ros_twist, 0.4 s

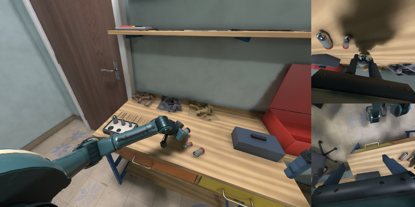R 362 -316 997, 0 0 -100, 0 100 0, 110. L 554 29 828, 57 -42 -71, 60 80 2, 29. Base. Head 20 34. Camera 112 30 1311, 77 28 -57, 34 -94 0

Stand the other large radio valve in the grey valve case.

right_twist: {linear: {x: 0.000, y: 0.000, z: 0.000}, angular: {x: 0.00, y: 0.00, z: 0.00}}
right_gripper: {position: 0.110}
left_twist: {linear: {x: -0.022, y: 0.078, z: 0.055}, angular: {x: 0.34, y: -0.23, z: -0.29}}
left_gripper: {position: 0.023}
cmd_vel: {linear: {x: 0.000, y: 0.000}, angular: {z: 0.000}}
head: {pan: 0.00, tilt: 0.00}
